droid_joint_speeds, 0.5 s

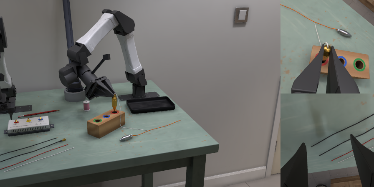R joints 0 27 73 82 88 -1, 397 -296 114, -4 3 -100, -1 100 3, 75. L joints 65 17 108 69 143 -73, 329 112 132, 66 47 -58, 58 -81 1, 12. Camera 1501 -143 590, -89 28 -36, 30 95 0

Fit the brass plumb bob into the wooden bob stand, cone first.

[0.00, 0.00, 0.00, 0.00, 0.00, 0.00, 0.00, -0.01, 0.09, 0.13, -0.22, 0.00, -0.01, 0.91]
